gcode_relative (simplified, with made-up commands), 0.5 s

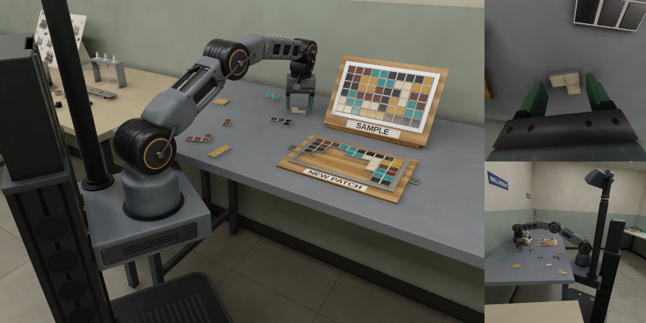R 636 204 31, 0 0 -100, -87 50 0, 66. Base. Camera -66 -810 500, 37 79 -50, 90 -43 -1

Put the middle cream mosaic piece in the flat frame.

G91 G1 X0.3 Y0.2 Z-12.7 A0.0 B0.0 C0.0 S54.9
